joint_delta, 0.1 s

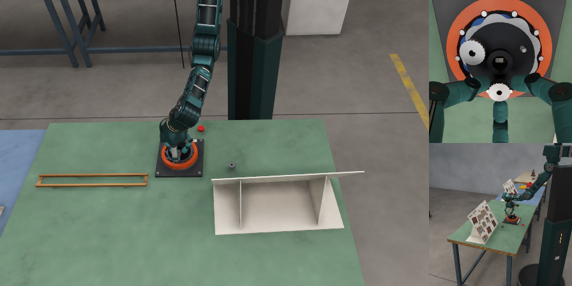R joints -36 27 57 -38 -97 -72, 457 196 878, 0 1 -100, -32 95 1, 29, tips 0 -23 152, 20 11 152, -19 11 152. Torso joints 825. Base. Camera 834 886 1859, -40 -50 -77, -75 66 -4

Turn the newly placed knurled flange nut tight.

R496427619480633272504t500499500i501500500m498501500 B500500500
